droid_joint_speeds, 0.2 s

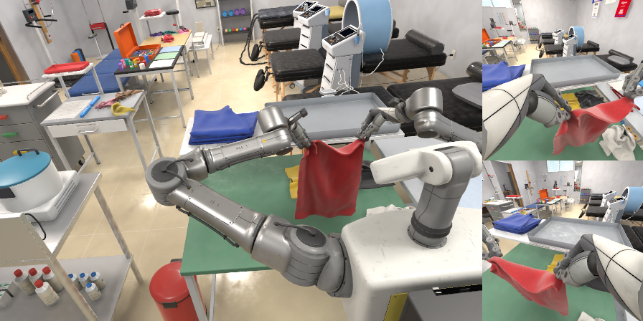R joints 63 53 -29 134 66 -86 95, 574 -80 432, 1 57 -82, 100 -1 0, 0, tips 18 47 134, 26 52 135, 9 57 137, -11 51 132. L joints 84 78 -62 135 74 -54 98, 575 113 432, -1 -57 -82, -100 1 0, 0, tips 17 -43 135, 27 -55 136, 4 -52 134, -11 -51 132. Torso joints 702. Base. Camera -344 344 1028, 82 1 -57, -6 -99 -10

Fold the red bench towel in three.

[0.03, 0.00, -0.01, 0.05, 0.00, -0.04, 0.06, 1.00, 0.000, 0.000, 0.000, 0.000, 0.000, 0.000, 0.000, 0.000, 0.000, 0.000, 0.000, 0.000, -0.01, 0.06, 0.02, 0.06, 0.01, 0.02, 0.01, 1.00, 0.000, 0.000, 0.000, 0.000, 0.000, 0.000, 0.000, 0.000, 0.000, 0.000, 0.000, 0.000, 0.000, -0.061, 0.051, 0.00]
